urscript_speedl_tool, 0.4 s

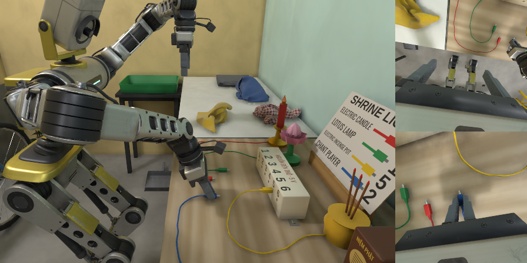R 42 460 596, 42 91 0, 1 -1 -100, 12. L -39 170 896, 0 100 0, -3 0 -100, 110. Base. Camera 478, 1 41 91, 100 -1 0

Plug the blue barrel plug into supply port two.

speedl(in_tool([0.073, -0.038, -0.047, 0.00, 0.00, 0.00]), a=5) # right
rq_move(255) # right
speedl(in_tool([0.000, 0.000, 0.000, 0.00, 0.00, 0.00]), a=5) # left
rq_move(0) # left
set_base([0.000, 0.000, 0.000])
